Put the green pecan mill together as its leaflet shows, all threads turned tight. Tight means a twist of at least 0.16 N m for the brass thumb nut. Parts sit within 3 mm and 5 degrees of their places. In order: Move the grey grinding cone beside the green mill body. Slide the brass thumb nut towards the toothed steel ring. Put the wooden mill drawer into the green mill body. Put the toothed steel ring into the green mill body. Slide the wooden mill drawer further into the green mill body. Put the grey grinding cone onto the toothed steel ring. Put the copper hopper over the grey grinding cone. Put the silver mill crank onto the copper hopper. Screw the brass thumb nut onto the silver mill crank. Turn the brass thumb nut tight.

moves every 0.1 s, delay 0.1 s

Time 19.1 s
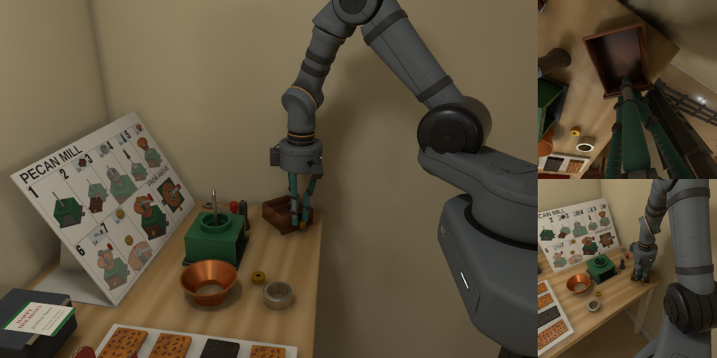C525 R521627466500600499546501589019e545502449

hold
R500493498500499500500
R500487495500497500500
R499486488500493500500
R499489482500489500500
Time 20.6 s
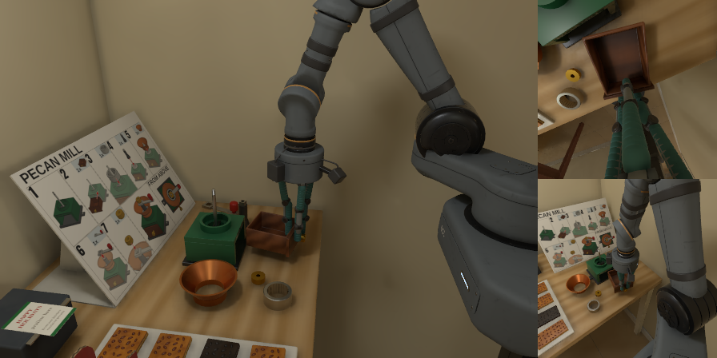C525 R518620438500600500484500599018e544494430

R494508490499492500500
R494509495500496500500
R495507498
hold
hold
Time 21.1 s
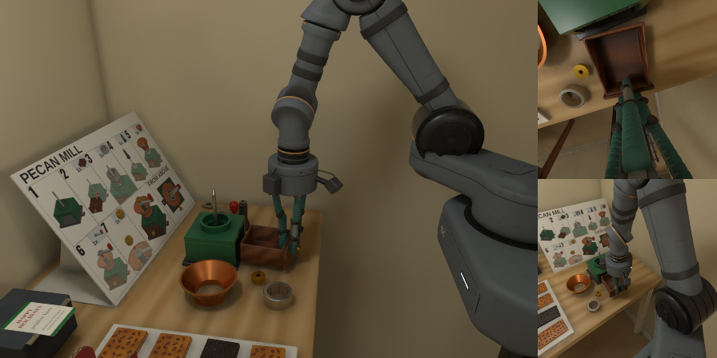C525 R515624434500600499474501597018e539497428

hold
hold
R495501502499499500500
R490501503
R490501502499498500500
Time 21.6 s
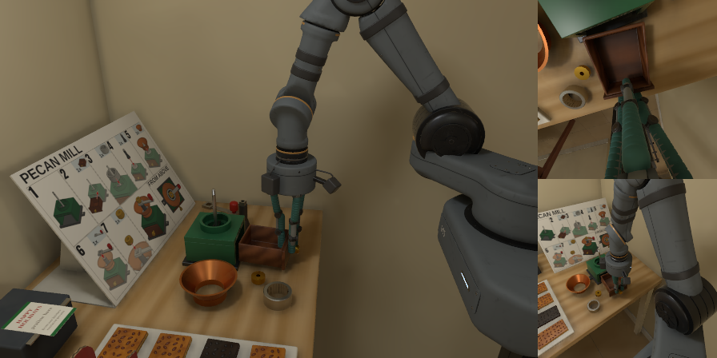C525 R513624435500600498474502597018e538497429

R491501501499497500500
R494501503500495500500
R495501506500494499500
R493501507500494499500
R489501507499496500500
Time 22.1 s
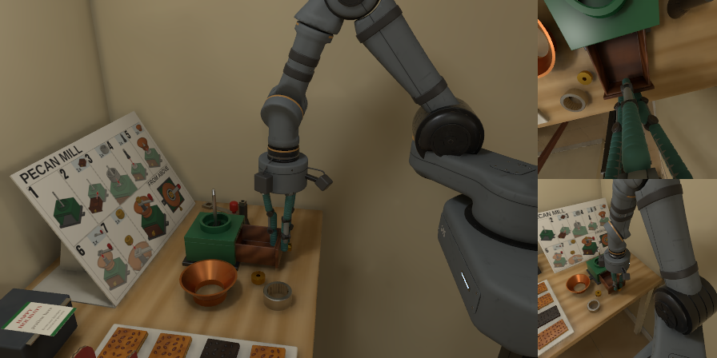C525 R509624436500600498466501594018e536498429

R481501506499498500500
R475501506
R474501505
R477501504
R486501503500500500500
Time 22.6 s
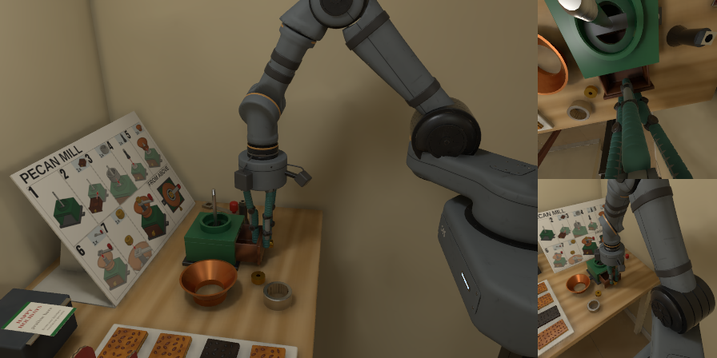C525 R499624439500600498464502593018e531502431

hold
hold
hold
R500501501500500500511
hold
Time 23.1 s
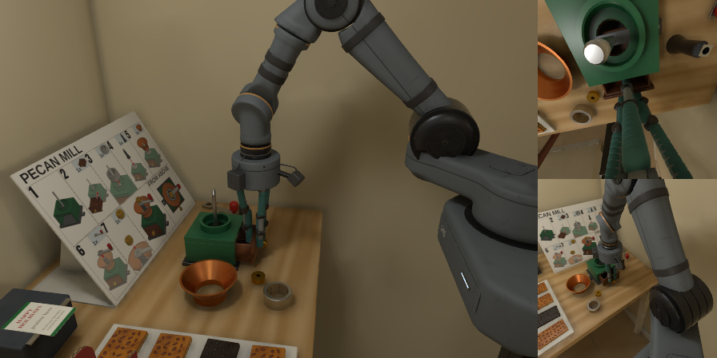C525 R496624440500600498463502593018e529503430

hold
hold
hold
hold
R501495500
R502485499
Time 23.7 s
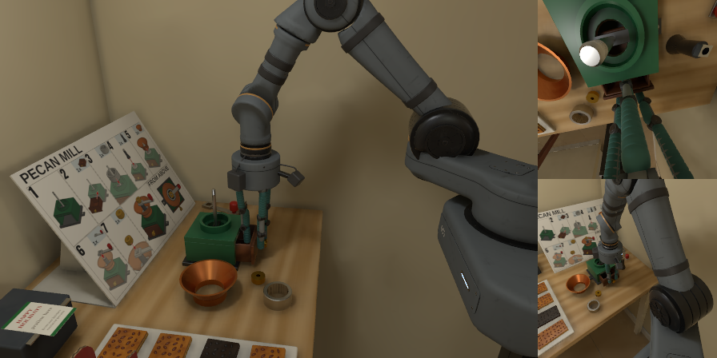C525 R496625440500600498464502593030e530503430

R509482498
R520487496501500500500
R524497496e519492499
R518506497501501500500e510499501
R505510500e497504502
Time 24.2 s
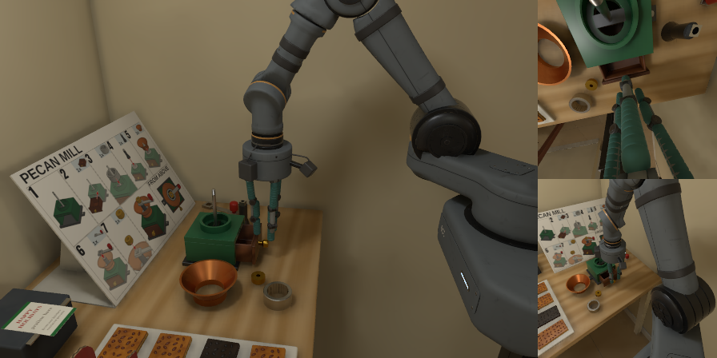C525 R503619438500600499463500593029e537498429

R490510502
R480510503
R477510504
R481508503
R486505502
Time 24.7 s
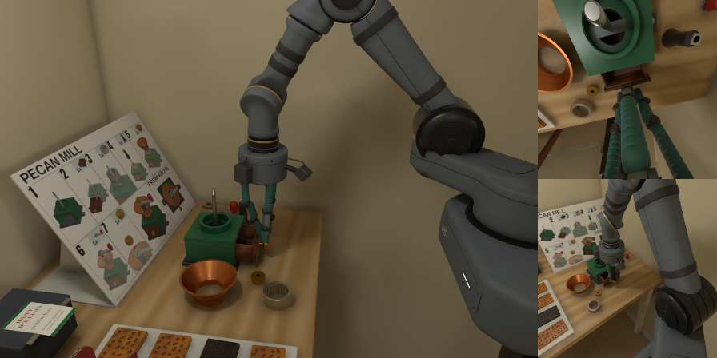C525 R498621439499600500464500593025e533500430

R489504502
hold
R496504501
hold
hold
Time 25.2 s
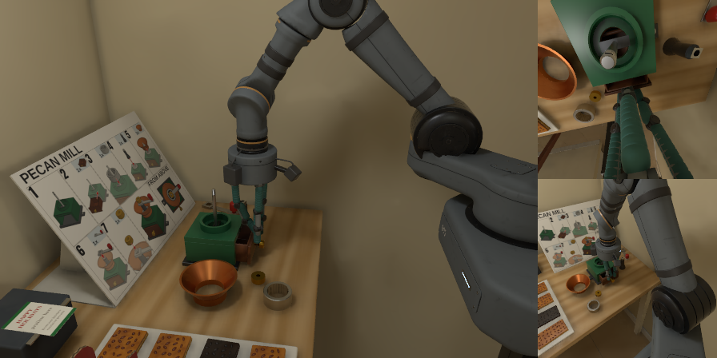C525 R495621440500600500464500593024e530502430

R503500500
R509496497
R514491490
R516487480500500500518
R515487467
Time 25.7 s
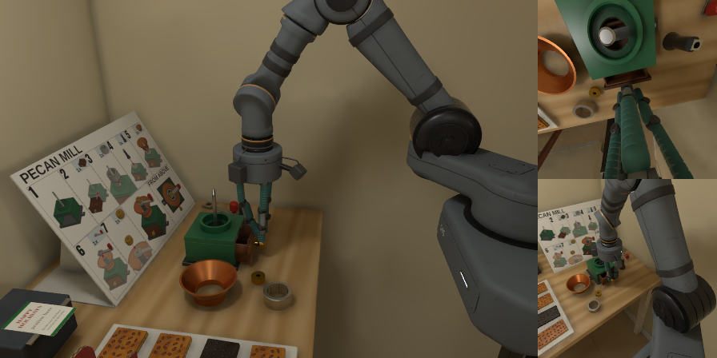C525 R498619438500600500464500593026e534499428

R514492456500500500539
R512498451
R510504451499499499534
R507511454
R505516460
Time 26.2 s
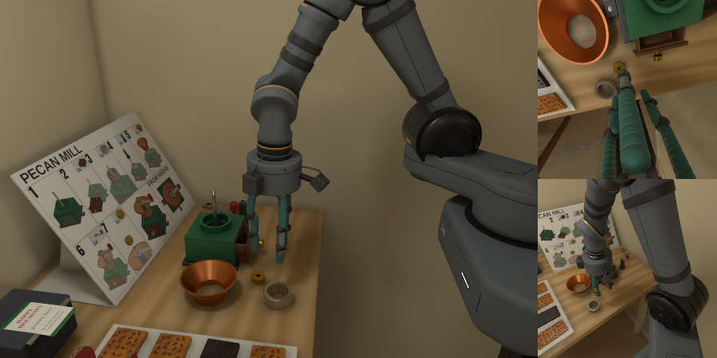C525 R505616416500600500464500593059e538493415

R504518472
R502518485
R501511495
hold
hold
